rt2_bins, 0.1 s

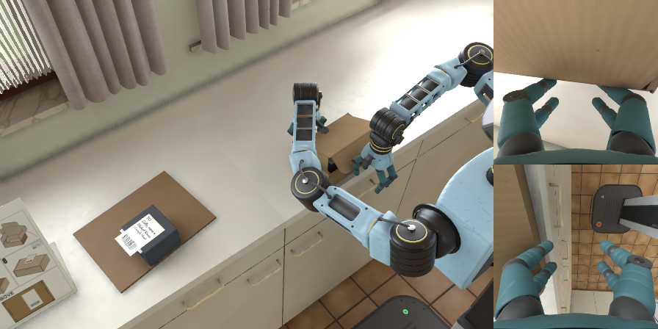R 351 29 87, 4 0 -100, -100 -3 -4, 65, tips 19 -39 131, 19 42 131, -19 42 131, -19 -38 131. L 622 43 66, 17 -23 -96, -2 97 -24, 54, tips 18 36 131, 19 -35 131, -19 -35 131, -19 34 131. Base. Camera -146 755 1119, 56 -34 -76, -57 -82 -5

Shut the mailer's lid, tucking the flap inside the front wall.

0 134 128 127 128 128 128 94 128 127 128 128 128 128 128 128 128 128 128 128 128 128 128 128 128 128 133 128 128 128 128 128 128 128 128 128 128 128 128 128 128 128
